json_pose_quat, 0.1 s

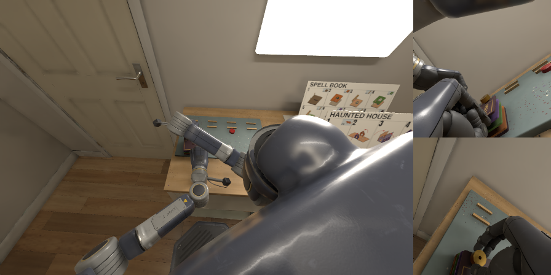R 489 -277 70, 1 1 -100, 65 -76 0, 15, tips 15 33 124, 24 63 125, 6 63 124, -10 43 56, -22 42 51. L 375 -281 51, 52 -44 -73, -56 47 -68, 0, tips 21 -44 80, 18 -47 124, 6 -43 74, -10 -40 66, -22 -39 60. Base. Head -41 52. Camera 90 -51 627, 46 -41 -79, -66 -75 0
{"right": {"position": [0.489, -0.277, 0.070], "rotation": [0.001, -0.939, -0.344, -0.004], "gripper": 0.015, "thumb": [0.015, 0.033, 0.124], "index": [0.024, 0.063, 0.125], "middle": [0.006, 0.063, 0.124], "ring": [-0.010, 0.043, 0.056], "little": [-0.022, 0.042, 0.051]}, "left": {"position": [0.375, -0.281, 0.051], "rotation": [0.156, -0.394, 0.843, -0.331], "gripper": 0.000, "thumb": [0.021, -0.044, 0.080], "index": [0.018, -0.047, 0.124], "middle": [0.006, -0.043, 0.074], "ring": [-0.010, -0.040, 0.066], "little": [-0.022, -0.039, 0.060]}, "base": [0.000, 0.000, 0.000], "head": [-0.720, 0.902]}

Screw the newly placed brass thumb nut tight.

{"right": {"position": [0.489, -0.276, 0.070], "rotation": [-0.001, -0.965, -0.261, 0.001], "gripper": 0.000, "thumb": [0.018, 0.048, 0.119], "index": [0.022, 0.055, 0.123], "middle": [0.006, 0.056, 0.122], "ring": [-0.011, 0.043, 0.056], "little": [-0.021, 0.041, 0.052]}, "left": {"position": [0.375, -0.281, 0.052], "index": [0.017, -0.048, 0.124], "little": [-0.022, -0.039, 0.061]}, "head": [-0.719, 0.902]}
